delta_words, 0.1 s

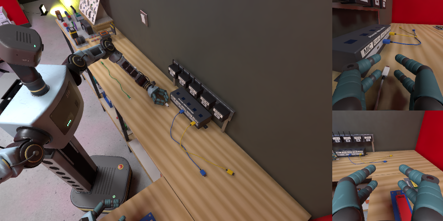R -175 777 139, 86 21 46, 47 0 -88, 44, tips 19 -30 131, 19 30 131, -19 29 131, -19 -30 131. L -14 964 840, 73 21 -64, -66 0 -75, 26, tips 19 22 131, 19 -21 131, -19 -21 131, -19 21 131. Base. Camera 1852, 0 79 62, 100 0 0

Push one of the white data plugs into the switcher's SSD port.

R right 0 close 1t500500500i500500500m500500500r500500500 L right 2 down 7 tipaway 1 ccw 1 open 1t500500500i500500500m500500500r500500500 B500500500
